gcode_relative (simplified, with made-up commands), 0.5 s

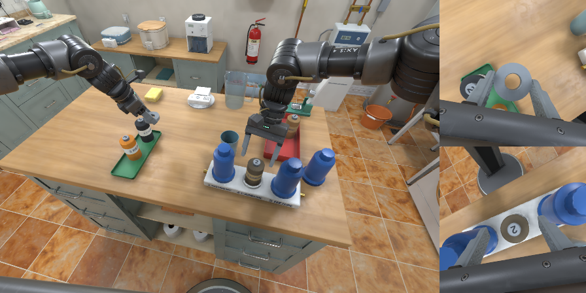R 498 -78 172, -39 16 -91, 38 92 0, 80. L 663 316 167, 26 -33 -91, -77 -64 1, 57. Base. Head 5 49. Camera 128 7 635, 65 6 -75, 9 -100 0

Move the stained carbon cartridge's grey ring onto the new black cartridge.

T1 G91 G1 X0.4 Y-0.3 Z-0.4
T2 G91 G1 X22.7 Y54.0 Z-10.9 A0.4 B-0.2 C4.4 S47.1
